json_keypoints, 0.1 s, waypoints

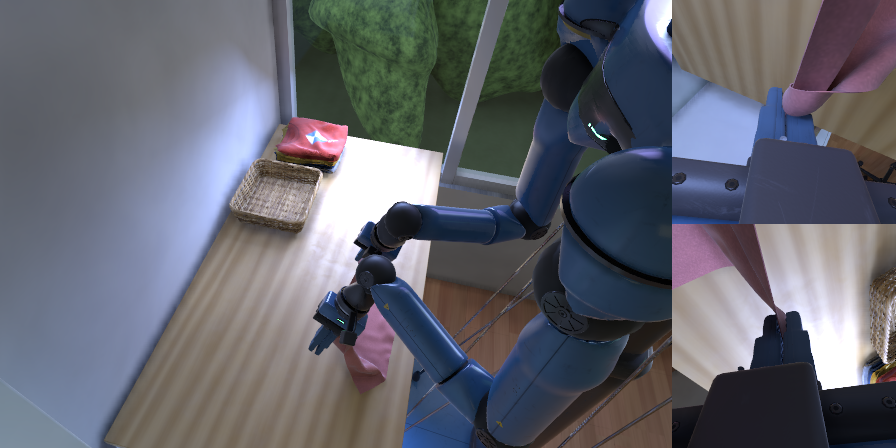R 382 -115 154, 36 -18 -92, 92 -10 38, 6. L 410 141 155, 39 36 -85, -92 10 -38, 5. Base. Camera 264 551 1036, 18 -64 -75, -95 -31 3
{"right": {"points": [339.3, -93.3, 264.3, 370.5, -113.4, 149.4, 394.4, -116.0, 159.3]}, "left": {"points": [363.4, 98.2, 256.2, 398.6, 142.7, 149.7, 421.8, 140.3, 159.3]}, "base": [0.0, 0.0, 0.000]}

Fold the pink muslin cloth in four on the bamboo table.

{"right": {"points": [357.6, -90.5, 251.0, 392.1, -111.3, 137.6, 410.5, -113.3, 145.3]}, "left": {"points": [383.9, 102.0, 245.6, 415.3, 145.1, 137.6, 434.5, 143.4, 144.4]}, "base": [-0.6, 0.0, 0.000]}
